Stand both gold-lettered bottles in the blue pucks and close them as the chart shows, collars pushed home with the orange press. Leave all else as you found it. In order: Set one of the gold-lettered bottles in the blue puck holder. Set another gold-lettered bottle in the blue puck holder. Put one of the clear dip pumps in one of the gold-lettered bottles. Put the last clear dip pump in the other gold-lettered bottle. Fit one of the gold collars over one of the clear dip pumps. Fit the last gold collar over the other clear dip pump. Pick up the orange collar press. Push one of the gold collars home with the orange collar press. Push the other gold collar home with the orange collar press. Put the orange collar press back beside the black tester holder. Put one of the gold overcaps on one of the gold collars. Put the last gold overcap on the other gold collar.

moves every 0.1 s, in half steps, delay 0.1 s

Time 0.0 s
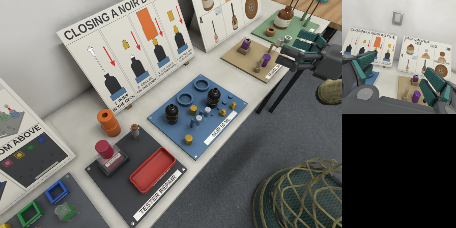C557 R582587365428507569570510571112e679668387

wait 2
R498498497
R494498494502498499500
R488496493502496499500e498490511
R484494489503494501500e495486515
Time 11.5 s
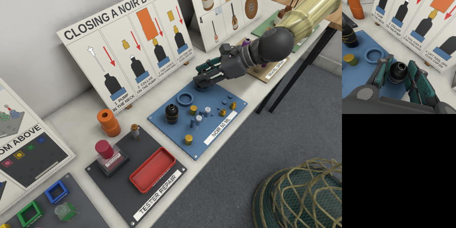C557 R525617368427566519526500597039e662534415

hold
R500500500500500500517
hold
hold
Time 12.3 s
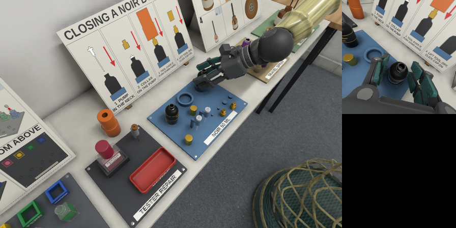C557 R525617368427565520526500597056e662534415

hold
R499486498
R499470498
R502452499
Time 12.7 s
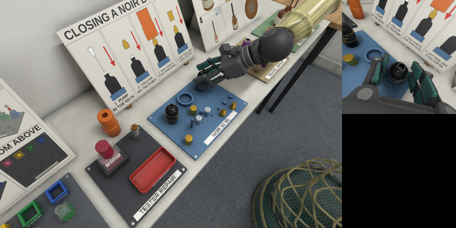C557 R525615368427565519526500597056e662532414

R503440501
R500432500
R499434498e514450484
R499446498
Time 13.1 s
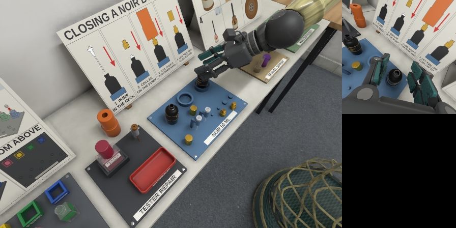C557 R525602368427565520526500597056e665522412

R500460500
R500478500
R498488501
R500494500
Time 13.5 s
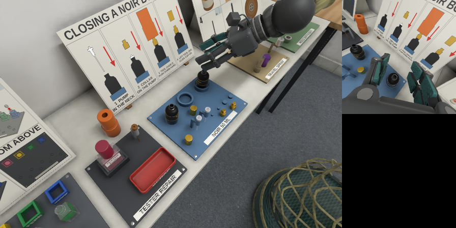C557 R525595368427566519526500597056e667518411

R500498500
hold
hold
R499500498
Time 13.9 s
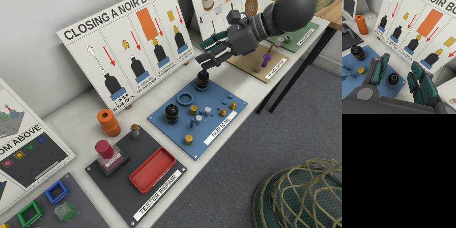C557 R525594368427565519526500597056e667518411

R493500493499498498500
R479500482501496497500
R465502468502496496500e463508479
R453504452501494494500
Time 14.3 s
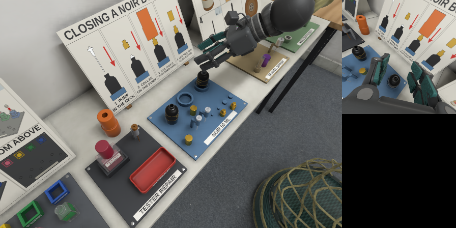C557 R523594366427566518524500597056e665518409

R446504442500492496500
R442502432500490496500
R441504426498490494500e438520454
R442504423498490494500
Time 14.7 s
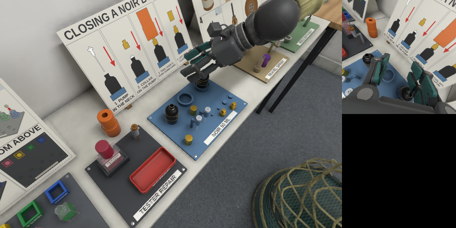C557 R510595352430570514518499598056e649522399

R448506426500490496500
R457502433498490497500
R467504445498492497500
R477502460499494498500
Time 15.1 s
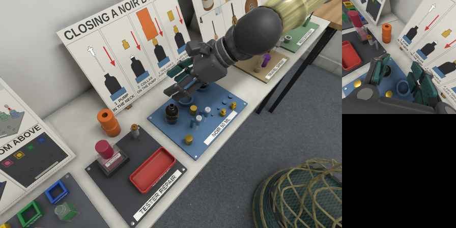C557 R499596336432573508511499599056e638526389

R488500477
R496498490
hold
hold
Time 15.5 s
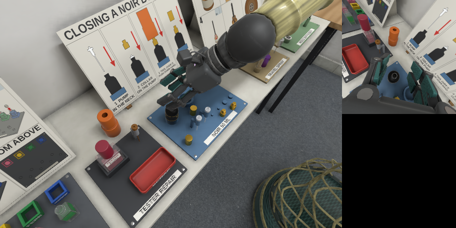C557 R496597332432573506509499600056e636527387

R500510500500498500506
R500518500500498500510
R500520500
R502518499
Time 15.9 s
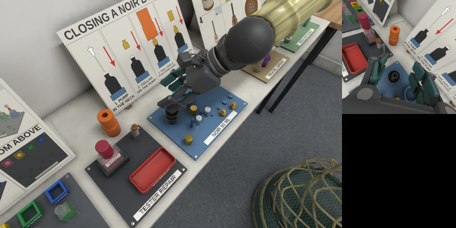C557 R496599332432573506508500600066e636528388

R502514499
R501508502
hold
R500500500500500500503
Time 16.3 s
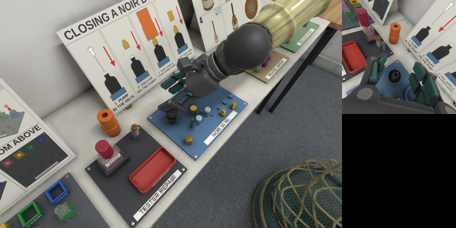C557 R496602332432573506508499600066e636529388

R500500500500500500503
hold
hold
hold
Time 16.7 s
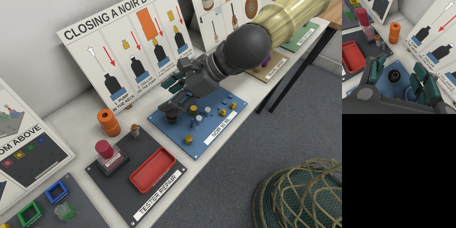C557 R496602332432573506508500600069e636529388

hold
hold
R502514499
R502530499500500500491
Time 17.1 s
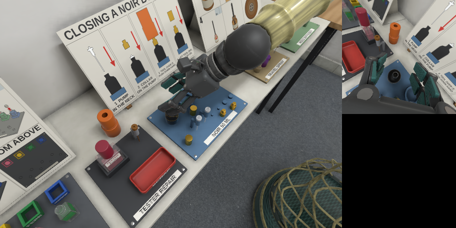C557 R496602332432573506508500600069e636529388

R501546497
R499554498500500500485
R500552500
R502540499
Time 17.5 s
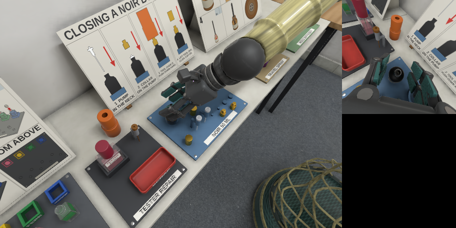C557 R497613332432573506508499600052e633535388

R502526499
R502514499
R500504500
hold
